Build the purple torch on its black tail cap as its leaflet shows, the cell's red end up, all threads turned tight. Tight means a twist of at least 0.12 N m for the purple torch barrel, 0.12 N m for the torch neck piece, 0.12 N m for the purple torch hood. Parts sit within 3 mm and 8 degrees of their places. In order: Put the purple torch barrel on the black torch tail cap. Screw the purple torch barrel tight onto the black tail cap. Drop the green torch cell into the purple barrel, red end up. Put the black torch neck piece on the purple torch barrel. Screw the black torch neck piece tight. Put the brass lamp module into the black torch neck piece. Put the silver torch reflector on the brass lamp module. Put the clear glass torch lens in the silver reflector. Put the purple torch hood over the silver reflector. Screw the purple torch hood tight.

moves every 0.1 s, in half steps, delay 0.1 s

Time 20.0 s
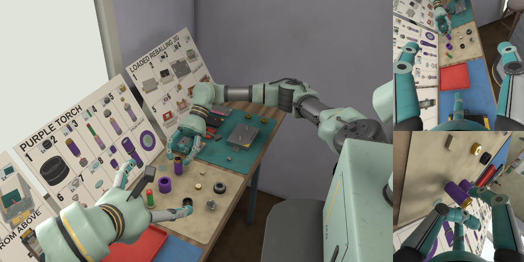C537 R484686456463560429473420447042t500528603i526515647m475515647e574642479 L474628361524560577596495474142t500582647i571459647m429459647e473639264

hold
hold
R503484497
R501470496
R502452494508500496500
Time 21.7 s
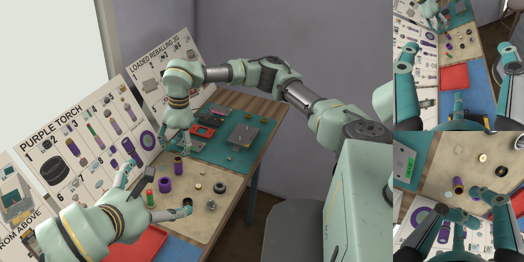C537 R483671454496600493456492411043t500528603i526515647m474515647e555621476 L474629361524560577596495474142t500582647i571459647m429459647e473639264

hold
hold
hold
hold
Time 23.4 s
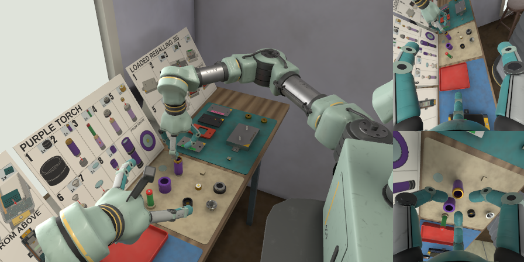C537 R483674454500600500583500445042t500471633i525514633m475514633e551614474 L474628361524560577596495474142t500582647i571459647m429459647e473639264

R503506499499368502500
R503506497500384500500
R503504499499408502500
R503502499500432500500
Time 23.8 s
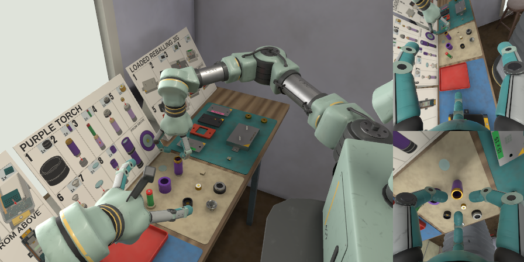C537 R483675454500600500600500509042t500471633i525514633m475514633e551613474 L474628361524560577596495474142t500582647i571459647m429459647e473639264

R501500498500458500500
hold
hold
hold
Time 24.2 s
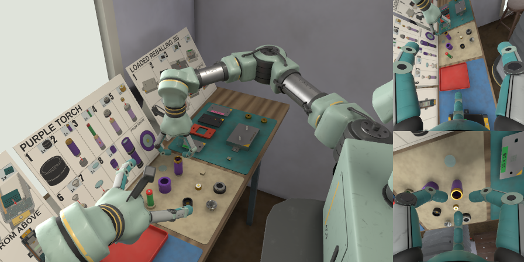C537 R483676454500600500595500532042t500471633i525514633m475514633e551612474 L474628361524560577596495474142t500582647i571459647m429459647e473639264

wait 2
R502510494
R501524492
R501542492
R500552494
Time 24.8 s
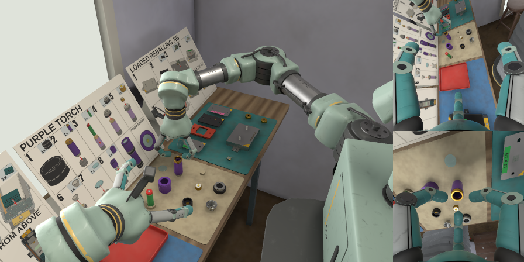C537 R483678453500600500595500532042t500471633i525514633m475514633e550613474 L474628361524560577596495474142t500582647i571459647m429459647e473639264

R499546496
R501536496
R501520498
hold
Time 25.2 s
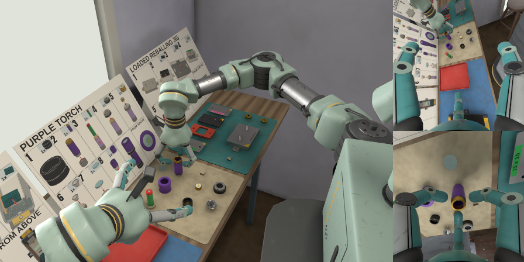C537 R483685453500600500595500532042t500471633i525514633m475514633e550616474 L474629361524560577596495474142t500582647i571459647m429459647e473639264

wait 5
R503496499
hold
hold
Rt500509500i492496500m508496500
Rt500513500i489494500m511494500
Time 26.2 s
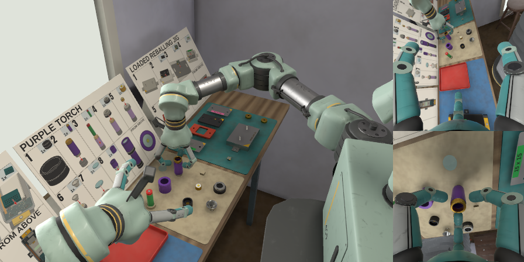C537 R483686453500600500595500532041t500471633i525514633m475514633e550617474 L474628361524560577596495474142t500582647i571459647m429459647e473639264

Rt500506500i495497499m506497499
Rt500503497i493496495m507496495
Rt500509493i486492488m514492488
Rt500516489i478488482m521488482
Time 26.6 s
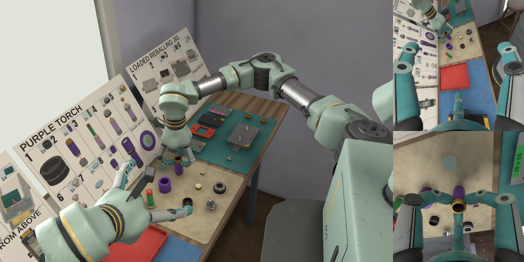C537 R483686453500600500595500532024t500480632i517509631m483510631e550617474 L474628361524560577596495474142t500582647i571459647m429459647e473639264

R503490499500498500500
R503478499500496500500t500515490m520488484
R503464497500478500500i478489483m519487484
R502456494500448500500
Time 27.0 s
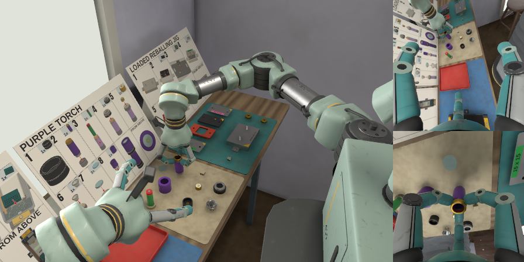C537 R483685453500600500594500534022t500481631i518508631m485510631e550617474 L474629361524560577596495474142t500582647i571459647m429459647e473639264

R506456483500414500500
R509464467500386500500
R514474452500368500500
R515482444500358500500
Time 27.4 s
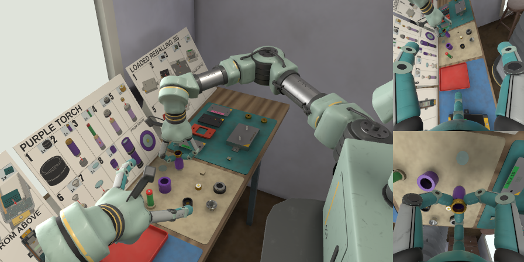C537 R483679450500600500572500569022t500481631i518508631m485510631e550613474 L474628361524560577596495474142t500582647i571459647m429459647e473639264

R516488440500354500500
R517492438500354500500
R517494436498354499500i477490482m518486484
R517496436498354499500
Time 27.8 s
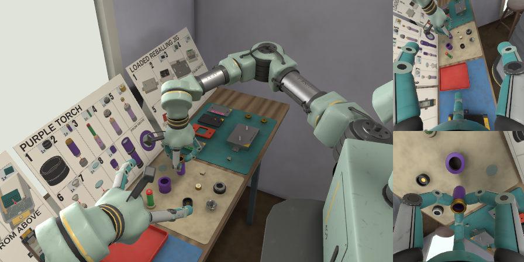C537 R486678442500600500505500600022t500481631i518508631m485510631e549609473 L474628361524560577596495474142t500582647i571459647m429459647e473639264

R517496436498354499500
R519498437500354500500
R519498437500354500500
R517500436500354500500
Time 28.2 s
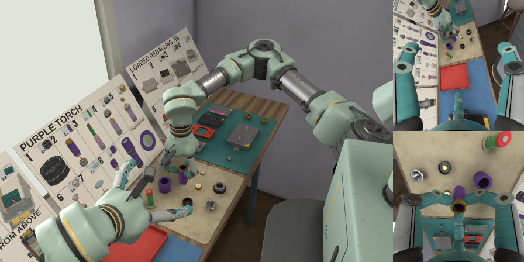C537 R488678432500600500435500576022t500481631i518509631m484510631e546606471 L474628361524560577596495474142t500582647i571459647m429459647e473639264

R516500440498360499500
R517502444498372499500
R513504456498394499500e478486484
R511508468500418500500e480488485
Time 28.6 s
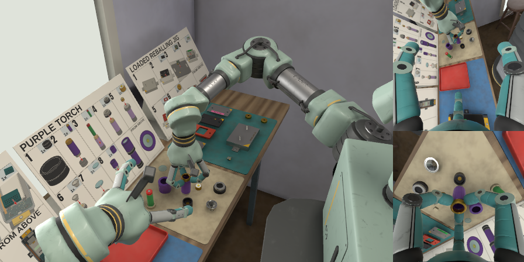C537 R490678423500600500401500514022t500481631i518509631m484510631e543604469 L474628361524560577596495474142t500582647i571459647m429459647e473639264

R507506479500446500500
R504504489500470500500t500515489i477491483m518485484
hold
R503498499
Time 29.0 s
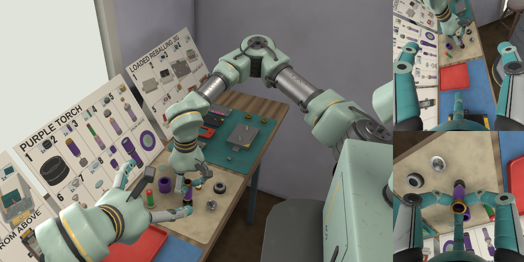C537 R491680420500600500401500484022t500481631i517509631m484510631e541602467 L474629361524560577596495474142t500582647i571459647m429459647e473639264

R503498499499498502500
hold
hold
R503496499500500500500
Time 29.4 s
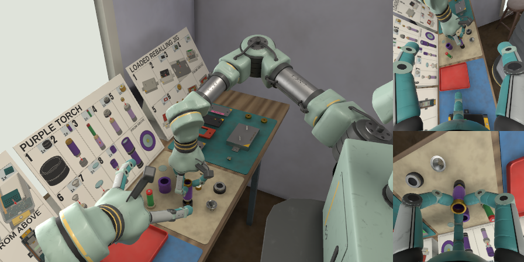C537 R491680420500600500401500483022t500481631i517509631m484510631e541602467 L474628361524560577596495474142t500582647i571459647m429459647e473639264

R501498498501500498500
R499504497504500495500
R497508495504500493500
R499512496
R499512497
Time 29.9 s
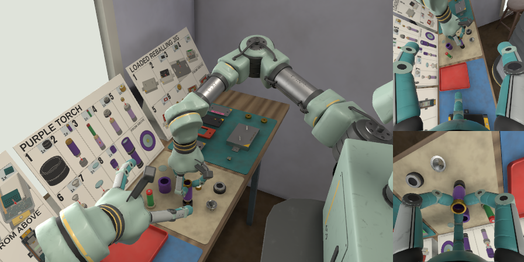C537 R491680420502600501402502483022t500481631i517509631m484510631e539602466 L474628361524560577596495474142t500582647i571459647m429459647e473639264

R503514499
R503514499
R503512499
hold
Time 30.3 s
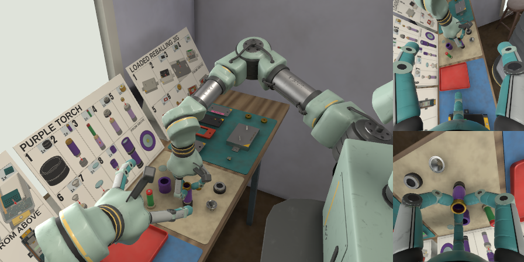C537 R491683420503600502402503483022t500481631i517509631m484510631e538603465 L474628361524560577596495474142t500582647i571459647m429459647e473639264

hold
R503498499
hold
Rm518485484
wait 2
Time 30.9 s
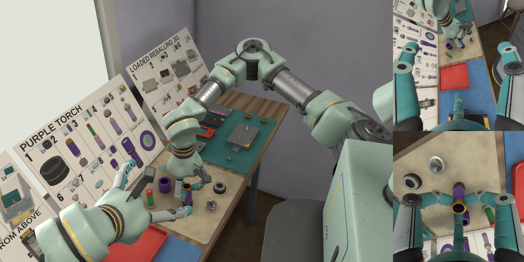C537 R491683420503600502402503483022t500481631i517509631m484510631e538604465 L474629361524560577596495474142t500582647i571459647m429459647e473639264

hold
R502504501
R502510501500508500500
R502510501502546501500
R503510499504592501500
R503510499504630501500
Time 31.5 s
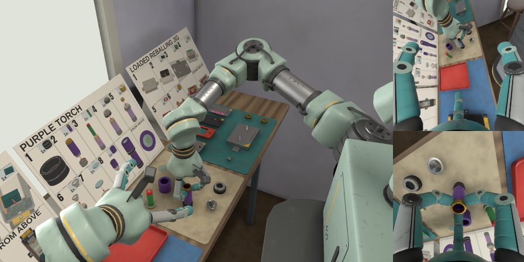C537 R491683420503600502400503492022t500481631i517509631m484510631e538604466 L474628361524560577596495474142t500582647i571459647m429459647e473639264

R502510501504650501500
R502510501504658501500
R502510501506660502500
R502508501506662502500
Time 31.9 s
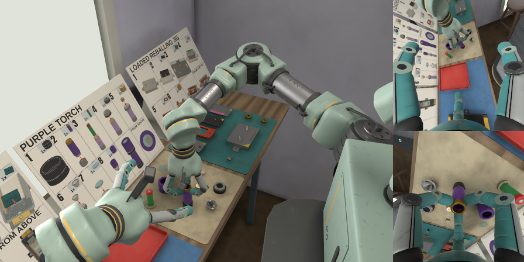C537 R491684420503600501421501562022t500481630i517509631m483510631e538607466 L474628361524560577596495474142t500582647i571459647m429459647e473639264

R502508501506662502500m518484484
R502508501506662502500
R502508501506662502500
R504508501506662502500
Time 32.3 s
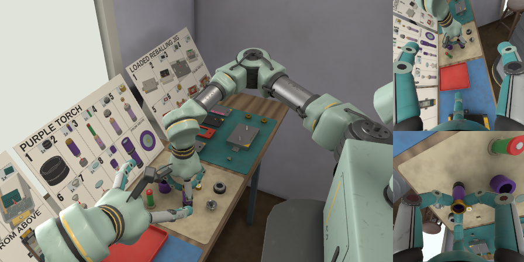C537 R490684420503600501492499600022t500481630i517509631m483510631e538611467 L474628361524560577596495474142t500582647i571459647m429459647e473639264

R502508501506662502500
R504508501506660502500
R502508501506660502500
R504508501506662502500
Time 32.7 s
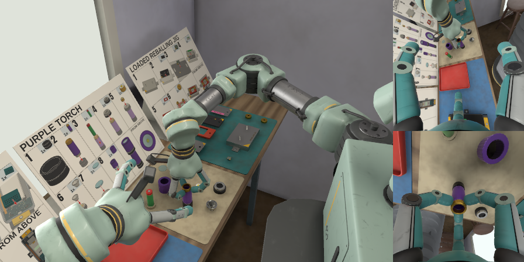C537 R490684420503600501575497566022t500481630i517509631m483510631e539617468 L474628361524560577596495474142t500582647i571459647m429459647e473639264

R502508501506662502500
R504508501506662502500
R504508501506662502500
R504508501506662502500
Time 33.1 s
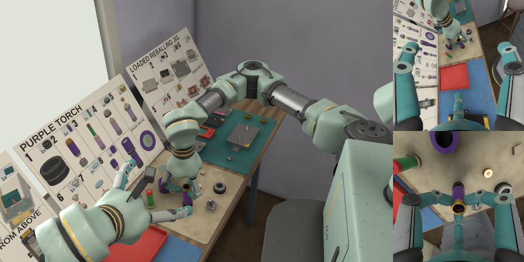C537 R490684420502600501600498499022t500481630i517509631m483510631e539621468 L474628361524560577596495474142t500582647i571459647m429459647e473639264

R504508501504662501500
R504508501504662501500
R504508501504662501500
R504508501506662500500
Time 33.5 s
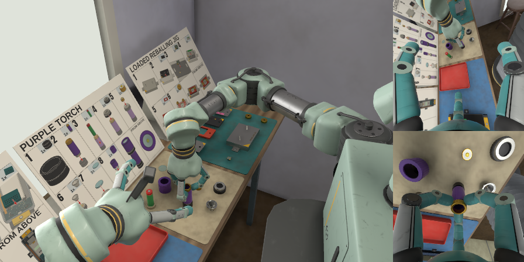C537 R490684420502600501566499425022t500481630i517509631m483510631e540626468 L474628361524560577596495474142t500582647i571459647m429459647e473639264

R504506501506660500500
R502506501506660500500
R504506499504662501500
R504506499504662501500
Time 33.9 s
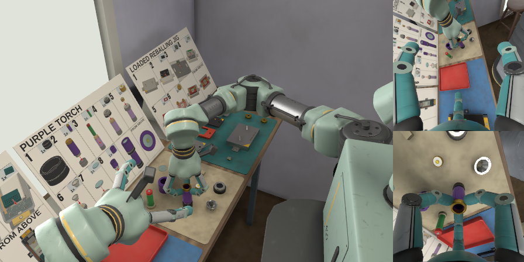C537 R490684420502600502490502400022t500481630i517509631m483510631e540632468 L474628361524560577596495474142t500582647i571459647m429459647e473639264

R504506499504654501500
R504506499504616501500
hold
Ri477492483m517483483
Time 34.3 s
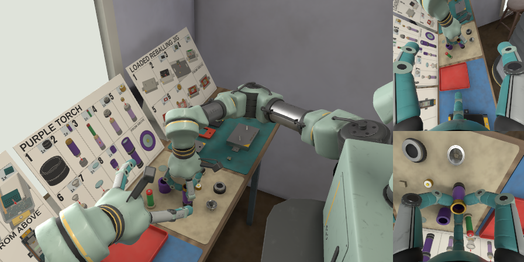C537 R491684420502600501426503433022t500481630i517509631m483510631e540638467 L474628361524560577596495474142t500582647i571459647m429459647e473639264

R502506501501512498500
hold
hold
hold
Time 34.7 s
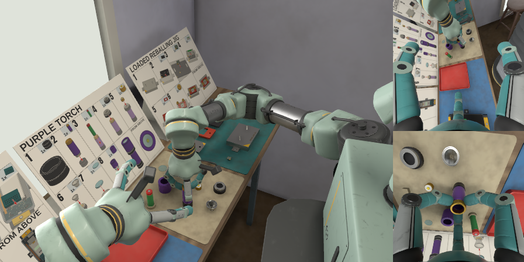C537 R491684420502600502420503440022t500481630i516510631m483509631e540639466 L474628361524560577596495474142t500582647i571459647m429459647e473639264

R502502501t500512493i483493489m516488488
R503496499t500504498i494497497m506495497
R503494499t500499500i501500500m500500501
R503494499500492500500t500498500i502501500m498501500
R503494499498454499500t500497500i503502500m497502500
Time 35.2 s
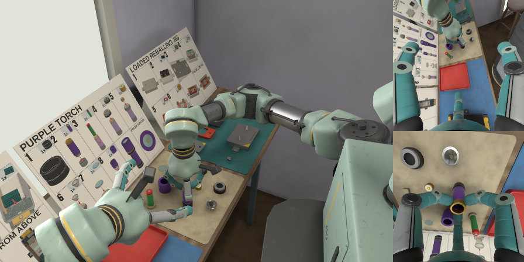C537 R491684420503600502420503440023t500480631i517510631m482509632e539638466 L474629361524560577596495474142t500582647i571459647m429459647e473639264

R503494499498408499500t500496500i503502500m496502500
R503494499496370499500t500493501i506504501m494504501
R503496499496352499500t500494501
R501496498494344498500t500496501i504502501
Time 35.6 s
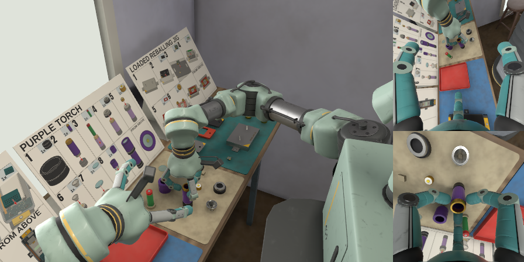C537 R491683420503600502445503416033t500475631i521512632m478512632e539635467 L474628361524560577596495474142t500582647i571459647m429459647e473639264

R501496498494342498500
R503498499495340496500
R503498499496342499500m500501500
R503498499496342499500
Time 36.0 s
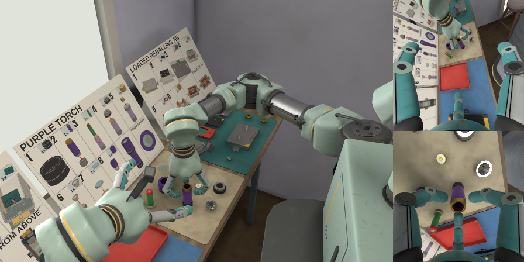C537 R491683420503600501523501403041t500471632i524514632m475514632e539629468 L474628361524560577596495474142t500582647i571459647m429459647e473639264

R503496499494342498500
R503496499494340498500
R503496499495340496500
R501498498496340499500
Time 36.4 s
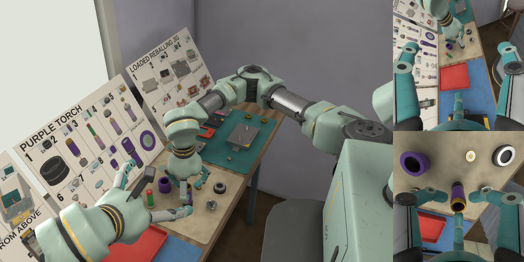C537 R491683420503600501587498451041t500471632i524514632m475515632e539623468 L474628361524560577596495474142t500582647i571459647m429459647e473639264

R501498498496340499500
R501498498494340498500
R503496499494340498500
R502498501494340498500
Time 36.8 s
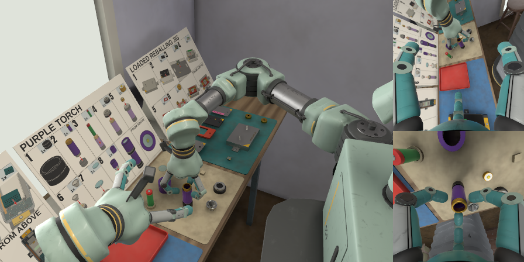C537 R491683420503600502595497532041t500471632i524514632m475515632e539618468 L474628361524560577596495474142t500582647i571459647m429459647e473639264

R502496501496342499500
R503498499496342499500
R503496499496340499500
R503498499495340496500
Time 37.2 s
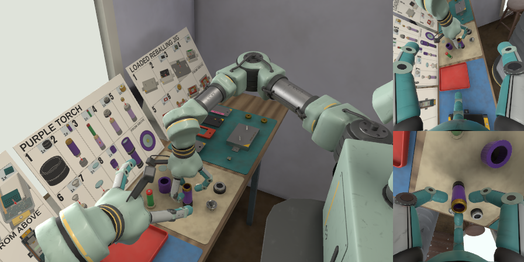C537 R491683420503600502541497591041t500471632i524514632m475515632e539613468 L474628361524560577596495474142t500582647i571459647m429459647e473639264

R503496499495340496500
R503498499495340496500
R501496498494340498500
R501498498494340498500
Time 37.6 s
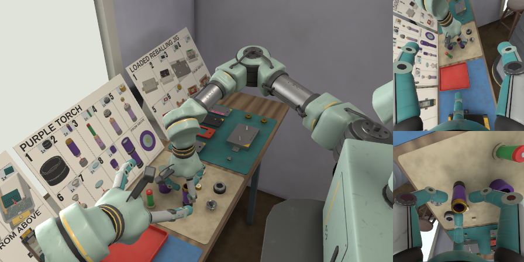C537 R491683420503600502460500592041t500471632i524514632m475515632e538609467 L474628361524560577596495474142t500582647i571459647m429459647e473639264

R501496498494340498500
R502498501496342499500
R502496501496348499500
R503498499496386499500
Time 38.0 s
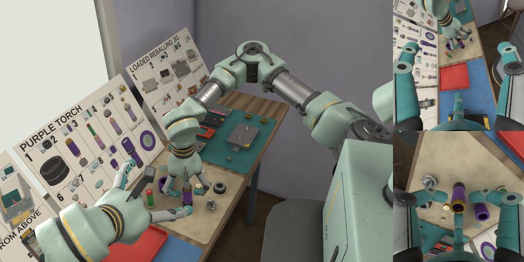C537 R491683420503600501405502532041t500471632i524514632m475515632e538605466 L474628361524560577596495474142t500582647i571459647m429459647e473639264

hold
hold
hold
hold
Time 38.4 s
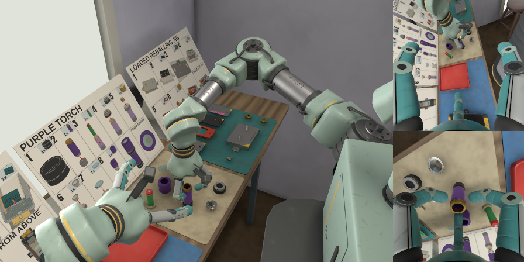C537 R491683420503600501401503484041t500471632i524514632m475515632e538603465 L474628361524560577596495474142t500582647i571459647m429459647e473639264

hold
Rt500505500i497498500m503498500
Rt500512500i490494500m510494500
Rt500512500i490494500m510494500
Rt500500499i497499498m503498498
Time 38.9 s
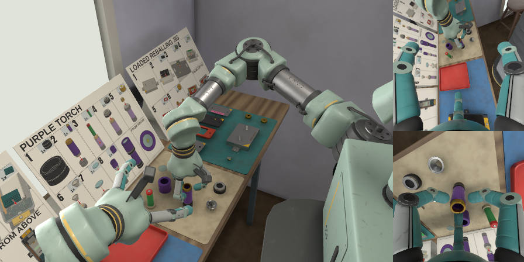C537 R491683420503600501402503483033t500476632i521512633m478513633e538603465 L474628361524560577596495474142t500582647i571459647m429459647e473639264

Rt500504496i492495493m508495493
Rt500510492i485491487m516491487
Rt500514491i482490486m518489486
hold
